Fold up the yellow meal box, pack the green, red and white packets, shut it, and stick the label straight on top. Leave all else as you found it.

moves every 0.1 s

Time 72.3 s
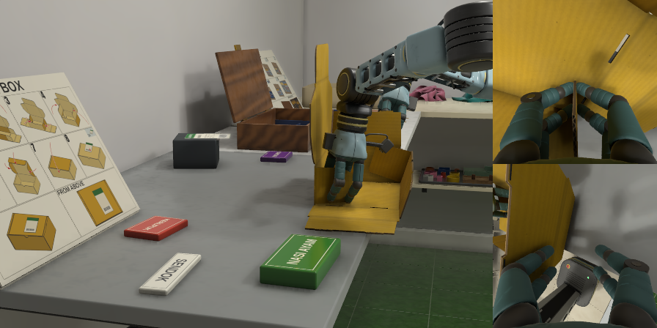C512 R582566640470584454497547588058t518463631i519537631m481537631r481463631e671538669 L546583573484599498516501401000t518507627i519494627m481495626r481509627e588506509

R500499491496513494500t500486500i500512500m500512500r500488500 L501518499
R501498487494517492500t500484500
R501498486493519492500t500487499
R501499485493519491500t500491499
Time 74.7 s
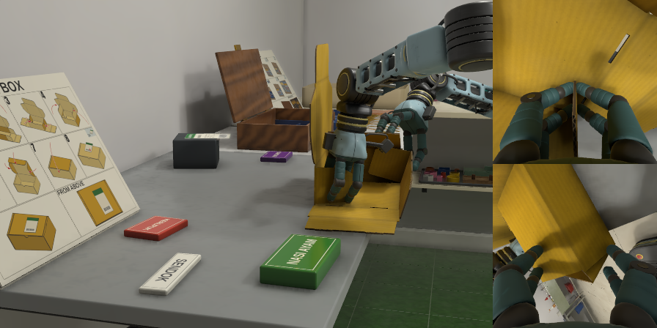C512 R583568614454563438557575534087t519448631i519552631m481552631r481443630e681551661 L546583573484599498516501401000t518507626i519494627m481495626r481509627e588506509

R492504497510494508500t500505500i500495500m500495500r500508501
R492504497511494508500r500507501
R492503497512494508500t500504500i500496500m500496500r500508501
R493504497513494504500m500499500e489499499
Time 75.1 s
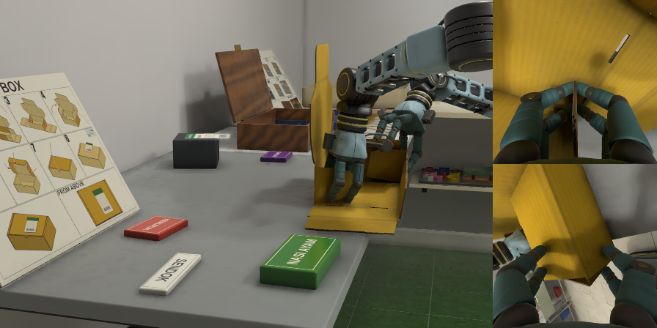C512 R581569613452566443548575546078t519453631i519547631m481548631r481448631e680551661 L546583573484599499516501401000t518507626i519494627m481495626r481509627e588506509

R494505496515494499500t500503500i500495500m500495500e484498499
R495506496515495496500t500505500i500491500m500491500r500510501
R495506495516495494500t500507500i500490500m500489500r500511501
R496506495516495494500t500507500i500491500m500489500r500511500
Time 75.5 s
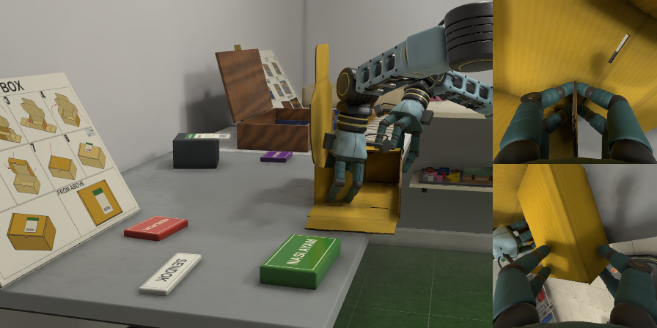C512 R580570612457577452547564561066t519458631i519541631m481542631r481455631e674550660 L546583573484599498516501401000t518507626i519494627m481495626r481509627e588506509

R496506495515495494500t500507500i500491500m500490500r500511500
R496504496511496496500t500507500i500491500m500490500r500509500
Rt500504500i500493500m500493500r500503500
Rt500501500i500496500m500496500r500499500
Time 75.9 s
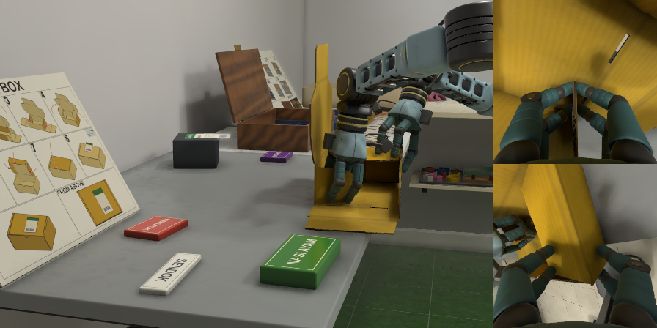C512 R580571612463584460547554570059t519463631i519539631m481538631r481462631e669548660 L546583573484599498516501401000t518507626i519494627m481495626r481509627e588506509

Rt500499500i500497500m500498500r500497500
Ri500498500m500499500
Rt500498500i500499500m500499500r500498500
Rm501500500
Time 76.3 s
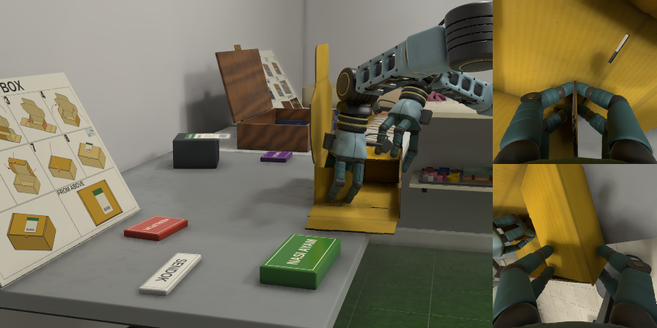C512 R580571612463584460547554570062t519462631i519540631m481539631r481459631e668548660 L546583573484599499516501401000t518507626i519493627m481495626r481509627e588506509

hold
Ri500499500r500499500
R497502499501500499500
R497505498505499497500i500499500m500499500
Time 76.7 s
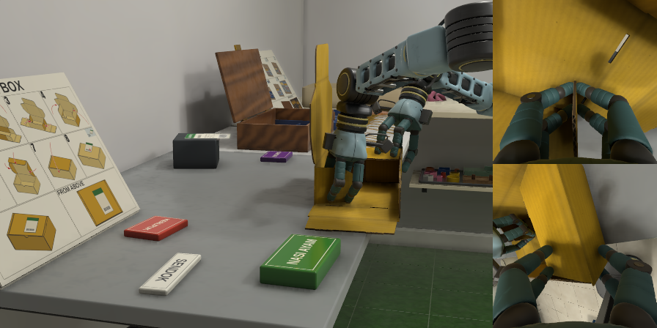C512 R580571611463584461547553570063t519461631i519541631m481540631r481458631e668548660 L546583573484599499516501401000t518507626i519493627m481495626r481509627e588506509

R497508497511498493500t500499500i500501500m500501500
R497510496515498490500
R497511496517497489500t500501500i500499500m500495500r500505500
R498509498515498490500t500501500i500499500
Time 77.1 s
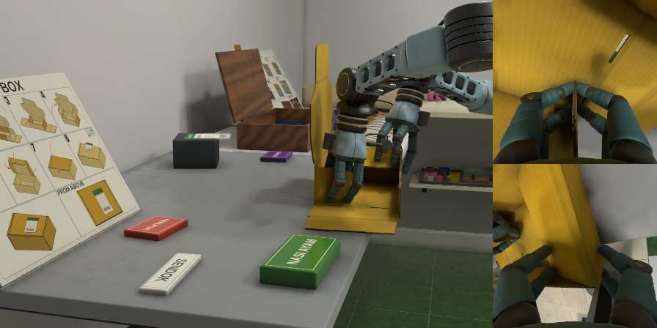C512 R580574611473593474550537579065t519460631i519541631m481539631r481460631e661546658 L546584573484599499516501401000t518507626i519493627m481495626r481509627e588506509

R498507500512499491500
R499506501509501493500m500496500r500505500
R499506501508501493500t500504500i500494500m500495500r500505500
R499506502507501493500t500507500i500490499m500492499r500508499
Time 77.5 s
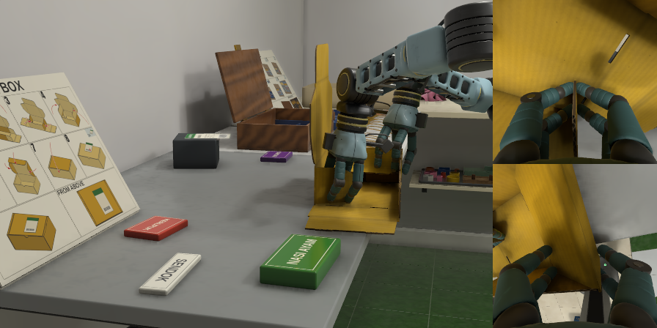C512 R581576611479596483552525581063t519460631i519540631m481534631r481464631e656544655 L546584573484599499516501401000t518507626i519493627m481495626r481509627e588506509

R498506502507501493500t500508500i500490499m500492499r500508499
R499506502506502494500t500508500i500492499m500492499r500508499
R499505502505503495500t500508499i500493499m500492499r500507499
R499504502505504496500t500508499i500493499m500493499r500506499
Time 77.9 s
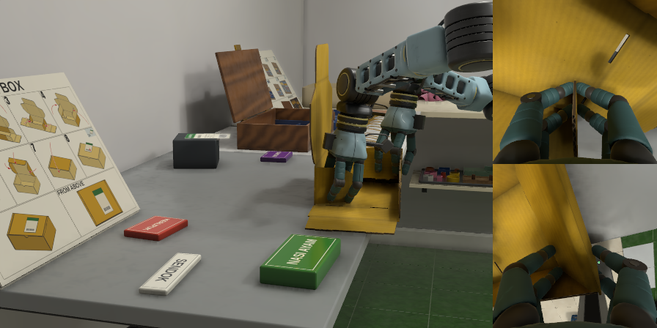C512 R581577612486599491556515582048t519466631i519530630m481527630r481474630e652543654 L546584573484599499516501401000t518507626i519493627m481495626r481509627e588506509

R499503502504504496500t500508499i500493499m500494499r500505499
R499503502504504496500t500508500i500494500m500494500r500504500
R499503502504504496500i500494500m500494500r500504500
R499502502504505496500t500508499i500492499m500492499r500505499
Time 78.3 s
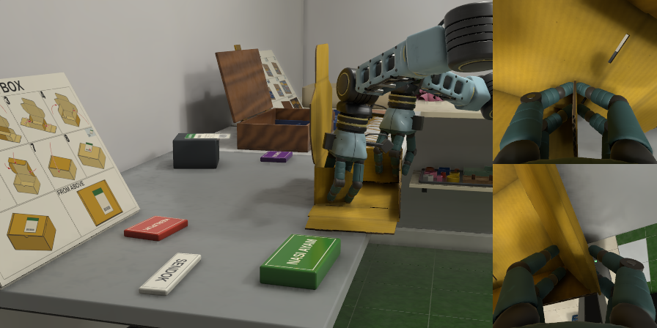C512 R581578613490599497560509580039t519471631i519526630m481523630r481478630e650542652 L546584573484599499516501401000t518507626i519493627m481495626r481509627e588506509

R499502502503507497500t500509499i500491499m500491498r500507499
R500502502503508497500t500510498i500490498m500490497r500508498e496495500
R500502503503508498500t500507499m500492498r500506499
R503501506505502499500t500501500i500499500m500499500r500500499e498489509
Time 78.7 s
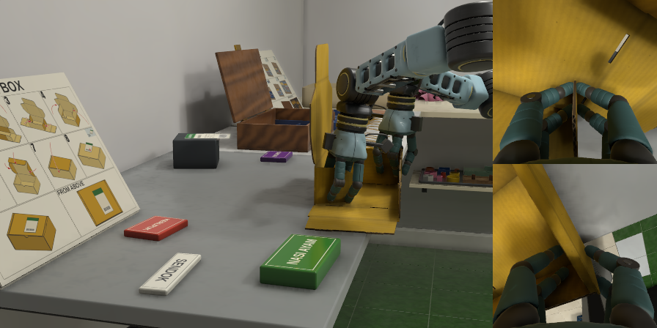C512 R582578614493600501566504575028t519477630i519520629m481518629r481483629e649541652 L546584573484599499516501401000t518507626i519493627m481495626r481509627e588506509

R505499509507494501500t500497500i500502500m500502500r500498500e501486515
R504499509507487502500t500496500i500505500m500505501r500496500e502486516
R500499507505482503500t500496500i500507501m500507501r500496501
R497499504504480503500t500497500i500507501m500507501r500498500
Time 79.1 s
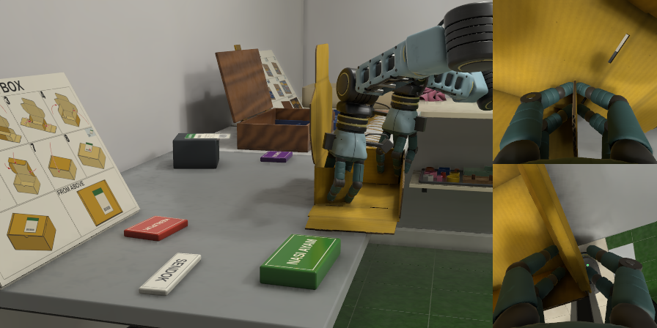C512 R583577616489599507555500583040t519469631i519525630m481522630r481477630e649537656 L546584573484599499516501401000t518507626i519493627m481495626r481509627e588506509

R493499501503479504500t500500501i500502501m500502501r500497501
R490500501503480504500t500505500i500494500m500494500r500504500
R486501501502482505500t500507499i500490499m500490498r500508499
R483502502502484506500r500510498
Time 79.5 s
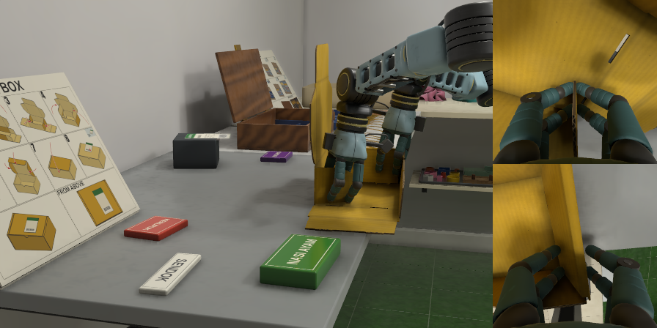C512 R580577616483598507536500593031t519474631i519521630m481521631r481478630e649535658 L546584573484599499516501401000t518507626i519493627m481495626r481509627e588506509

R480502502503485508500t500506499i500492498m500490497r500510498
R471502504504489512500t500500501i500506501m500505501r500495501
R462502506505493517500t500501501i500503501m500503501r500496501
R461503507505497520500i500505502m500504501r500495502
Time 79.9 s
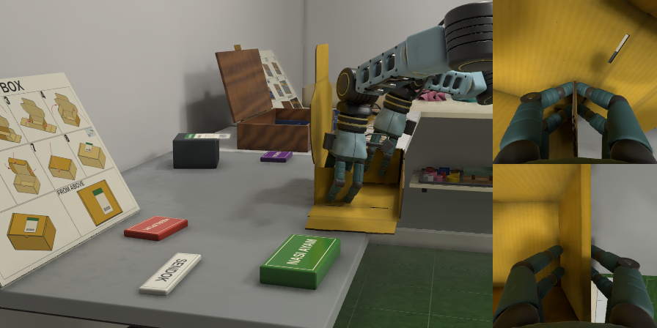C512 R570577618468595508524500597031t519476631i519523631m481524631r481475631e648534658 L546584573484599499516501401000t518507626i519493627m481495626r481509627e588506509

R468502507505499519500t500504500i500502501m500496500r500498501
R481503508504500515500t500505500m500495500
R491503508502500510500t500509500i500499500m500499500r500501500
R498504508501500506500t500501500i500495499m500496499r500506499
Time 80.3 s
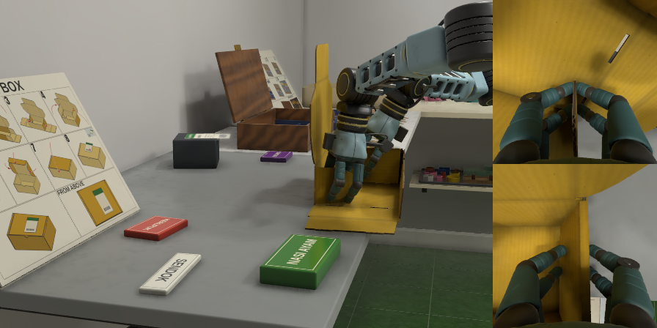C512 R564578620454588511524500597027t519482631i519524632m481522631r481473632e650535659 L546584573484599499516501401000t518507626i519493627m481495626r481509627e588506509

R500505507501500504500t500506497i500484495m500486495r500517495
Rt500515493i500472489m500474489r500529489
R499503503t500521490i500468484m500469484r500534484
R500505502504501504500t500519491i500474486m500474486
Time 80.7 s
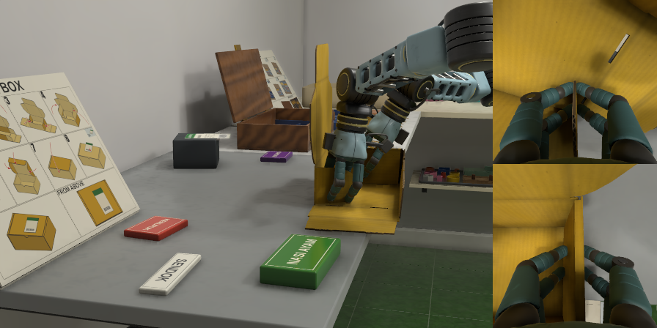C512 R564578621451586512524500597011t519486629i519513629m481513629r481481630e652535660 L546584573484599499516501401000t518507626i519493627m481495626r481509627e588506509

R501508501508500507500t500517492i500476487
R501511497512500510500t500513494r500521490
R501514495513499511500t500509496i500482490m500482490r500517491
R501514495510499508500i500482490m500483491 L501518499
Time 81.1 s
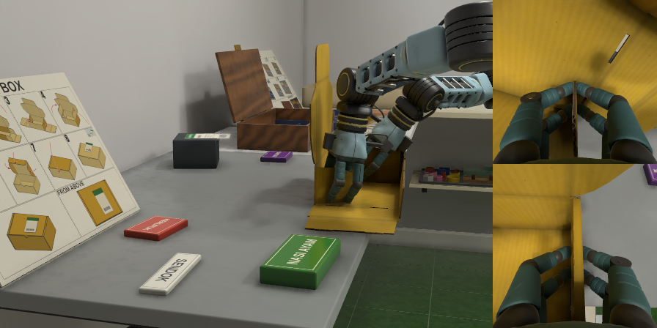C512 R564579622442578522525491596004t519491627i519511628m481509627r481490627e653537660 L546584573484599499516501401000t518507626i519493627m481495626r481509627e588506510

R501513496
R501512497503499502500
Rr500516492
hold
Rt500506497i500481489m500483491r500515493
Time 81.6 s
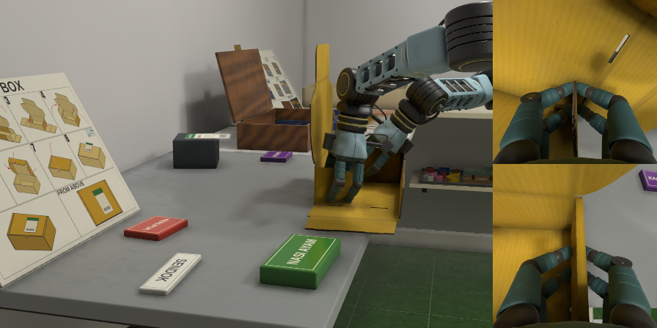C512 R564579622441577524524488596004t519491627i519512628m481509627r481490626e653537659 L546584573484599499516501401000t518507626i519493627m481495626r481509627e588506509

hold
hold
R500509498497500500500 Lt500490496i500518491m500517491r500483491
R500507499493500498500 Lt500488495i500521488m500520488r500480489
R500505500490500496500 Lt500488494i500522487r500479488
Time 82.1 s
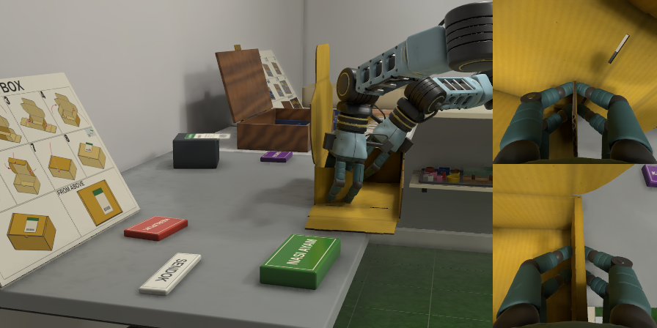C512 R564580622442579521525492597004t519491627i519511628m481510627r481490626e653537660 L546584573484599499516501401000t518507626i519494626m481495626r481508627e588506509

R500502500489500495500t500505498i500485493m500487494r500512495
R499500500490500491500t500502499i500496498m500495498r500504498 L501518499m500521487
R499498499492500486500t500499500i500502501m500501500r500499500
R501498497494501482500t500498500i500505501m500503500r500497500
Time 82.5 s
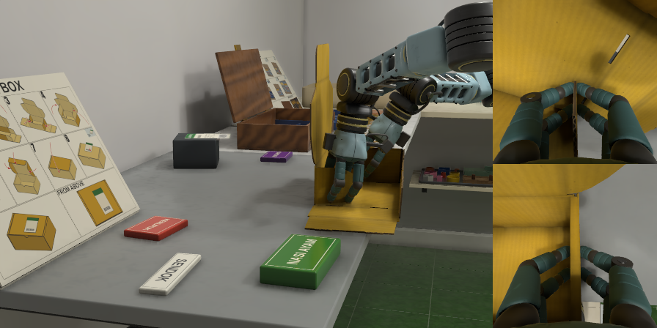C512 R565579622451586513524499597007t519489627i519512628m481512628r481488627e653535660 L546584573484599499516501401000t518507626i519494626m481496626r481508627e588506509

R504497495496501480500t500495500i500507501m500505500r500495500
R507497494497501479500t500477503i500523502m500522502r500479503
R508497493497501478500t500466504i500532503m500536503r500466504
R509498494497501478500t500459503i500540502m500543502r500457504
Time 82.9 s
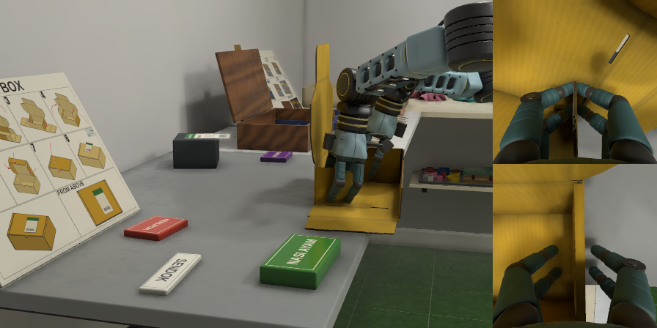C512 R568578620473596510525497597057t519462631i519536631m481536631r481466631e646533657 L546584573484599499516501401000t518507626i519494626m481496626r481508627e588506509

R509498494497501478500t499469501i500532501m500533501r500463501
R509499494497501478500i500522500m500521500r500476499
R508500494498500480500t500489500i500513499m500512500
R504510496499500485500r500495499
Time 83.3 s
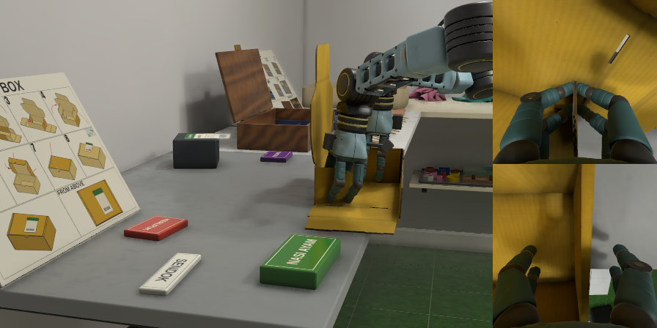C512 R571578618496600507525494597112t519436632i519564632m481564632r481436631e640530651 L546584573484599499516501401000t518507626i519494626m481496626r481508627e588506509

R499520498t500497500 L501516499t500490496i500517491m500516491r500484491
R497527500 L501507499t500497499i500506498m500505498r500494498
R497526501r500499500 L502497498t500501500i500499500m500499500r500501500
R499517500 L504493496500505499500t500503500i500497500m500497500r500503500
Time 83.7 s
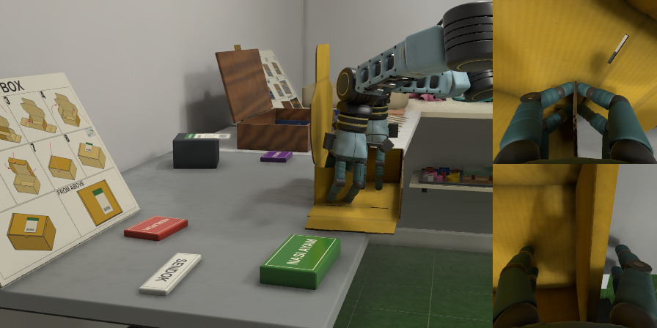C512 R571583618501600505524495597112t518433631i519566631m481566632r481433631e639531648 L546583573484599498516501401000t518509627i519492627m481494627r481510627e587506509

R500515500t501500500 L507491495502510498500t500505500i500495500m500495500r500505500
Rm500500499 L508491494503514497500t500513503i500486503m500485503r500513503
L510493493503515497500t500517504i500486504m500484504r500512503
Rt501502500r500502501 L514492497505515499500t500514504i500488504r500510503
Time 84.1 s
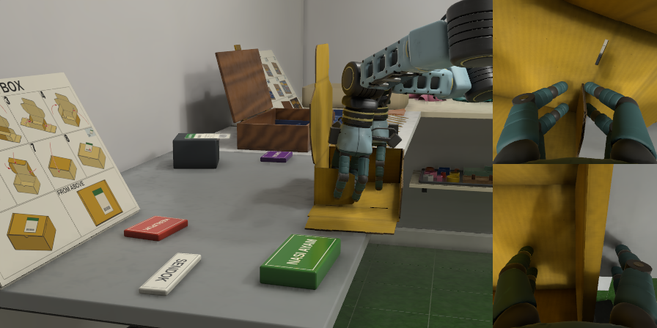C512 R571584618500600503524498597112t518433631i519566631m481566631r481433630e640531649 L549580571486599502503503400022t518521629i519482629m481483629r481519629e587504504

R500512498505501498500 L518491502506513500500t500506502i500493502m500492502
Rt502502501r500502502 L519491512505513500500t500500501i500496501r500503501
Rr500502502 L515493521503512500500r500502501
L505495530499511500500
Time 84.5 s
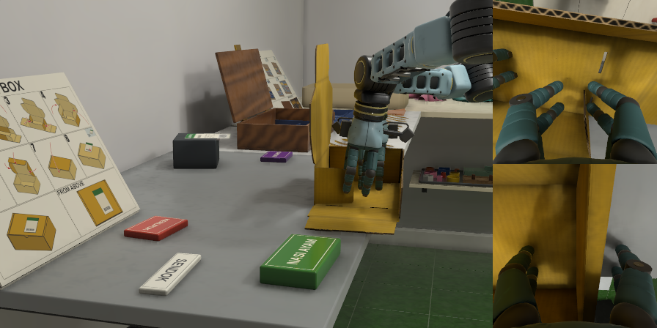C512 R571584618500600502524499597112t518434631i519566631m481566631r481433631e640531649 L555577576487599510486508401034t518526631i519476631m481475631r481526631e587503500

Rr500502501 L495497534497510500500i500499500
L483499535494509501500
L476499531493507502500
L477500522r500498499
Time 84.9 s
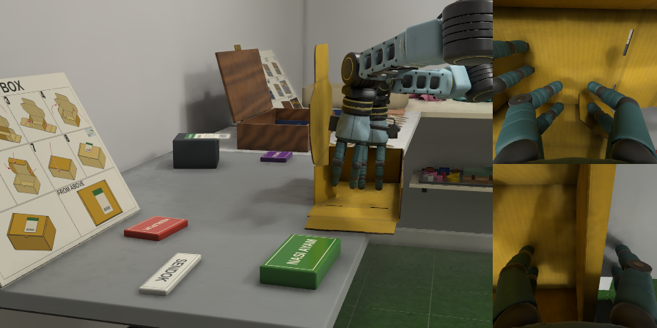C512 R571584618500600501524499597112t518434631i519566631m481566631r481433631e640531649 L550576586487599504477501403034t518526631i519475631m481475631r481527632e588504515

L486500510498502501500
Rr500503501 L505500490504501501500r500498499
L523499471510500501500r500498499e490487441
Re497505491 L534497452516500501500r500498500
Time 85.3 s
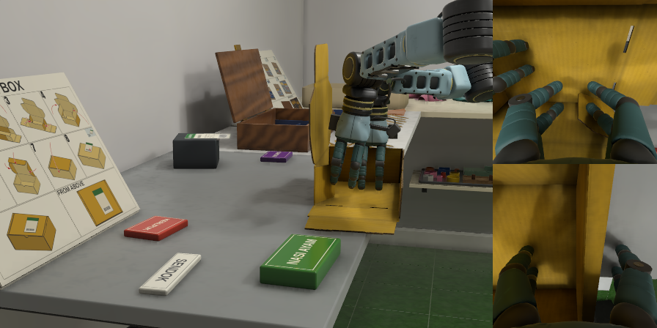C512 R571584618500600501524499597112t518434631i519566631m481566631r481433631e640531649 L552576584485598509476506403034t518526631i519475631m481475631r481525631e588504513

L536497444519499501500
L527497456515499500500r500500501
Rr500503501 Lr500501500
Rt502501500 L506500491
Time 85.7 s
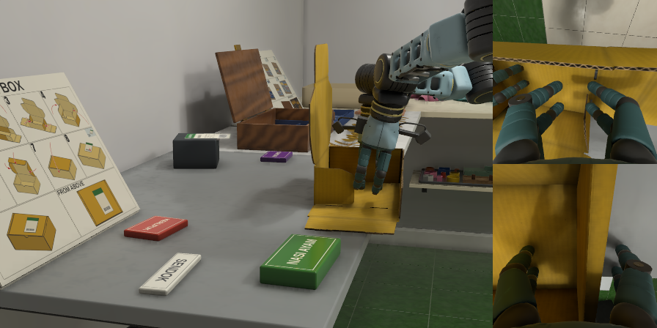C512 R571584618500600502524498597112t518434631i519566631m481566631r481434631e640532649 L560575571484596524476520405034t518526631i519475631m481475631r481525631e588501488

hold
hold
hold
hold
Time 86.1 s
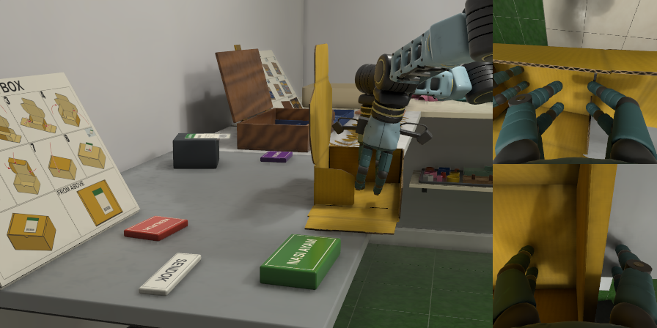C512 R571584618500600501524499597112t518434631i519566631m481566631r481434631e640532649 L560575571484596524476520405034t518526631i519475631m481475631r481526631e589501487

Rt502501501
Rr500503502
hold
Rr500504502
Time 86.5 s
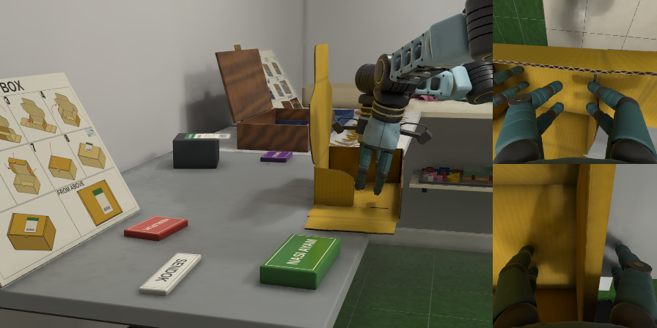C512 R571584618500600501524499597112t519434631i519566631m481566631r481433631e640532649 L560575571484596524477520405034t518526631i519475631m481475631r481526631e589501487

hold
L499499497501500500500
R500512499r500504502 L498488483503500500500
R500513499 L497474465506500500500
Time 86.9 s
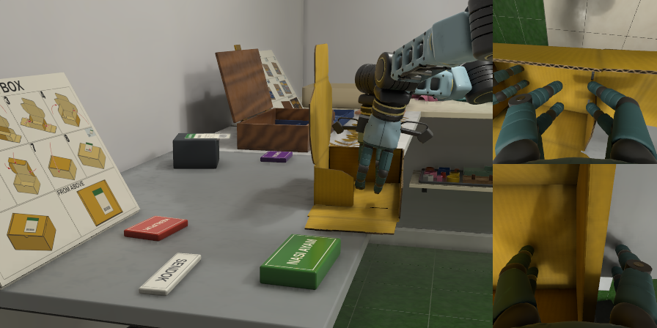C512 R571584618500600501524499597112t519434631i519566631m481566631r481433631e640532649 L560573568484595526476522405034t518526631i519475631m481475631r481526631e589501485

L500466450508500499500
L506466442508500499500
Rr500505502 L516472440508500498500
L526480441508500497500
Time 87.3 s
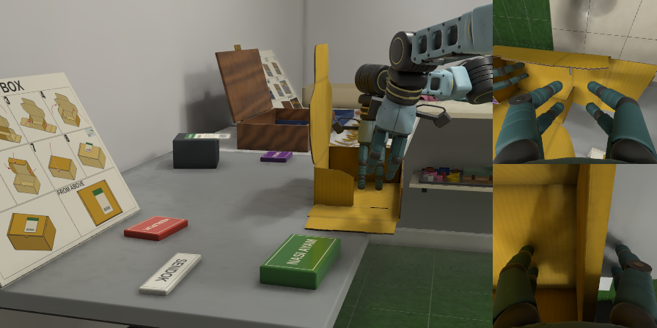C512 R571584618500600501524499597112t519434631i519566631m481566631r481434631e640532649 L562563553484593534477530407034t518526631i519475631m481475631r481526631e598499464

L536492448508500497500
L542507456508500497500
L539528470506500497500
L529543483504500498500e522510483
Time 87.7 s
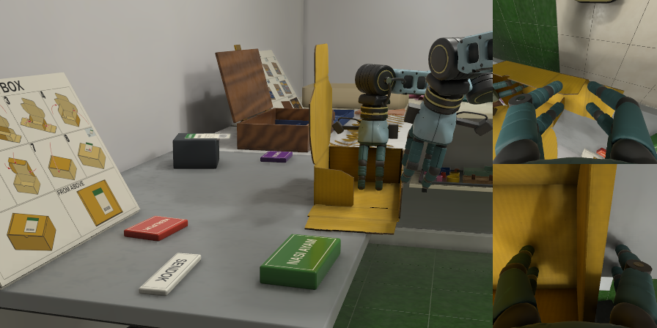C512 R571584618500600501524499597112t519434631i519566631m481566631r481434631e640532649 L576565537486589543478539411034t518526631i519475631m481475631r481526631e614501447

L502541500e496507504
L474529513e476501519
R500514500 L454516525
L448507534500500499500
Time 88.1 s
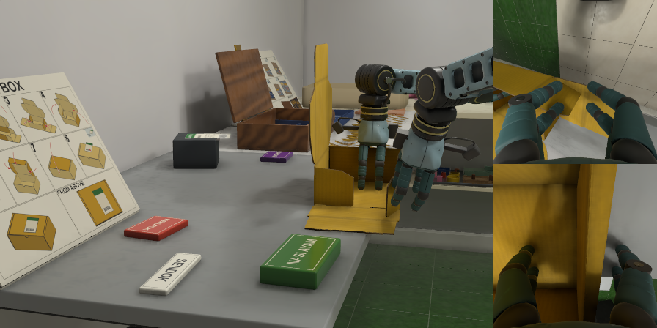C512 R571584618500600501524499597112t519434631i519566631m481566631r481434631e640532649 L571574540487589544478540411034t518526631i519475631m481475631r481526631e610503450

L456503543500501497500m500499500
L469501551499502495500
L486501555498503493500
L500501555498504492500
